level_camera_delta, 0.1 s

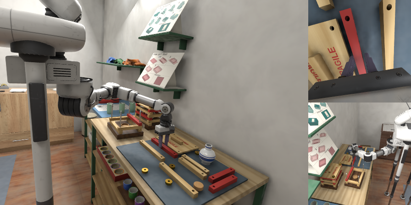R 95 455 937, 0 100 0, -83 0 -55, 31. Base. Camera 490, 2 21 98, 100 -9 0

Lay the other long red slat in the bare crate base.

R501502500500500500500 B500500500
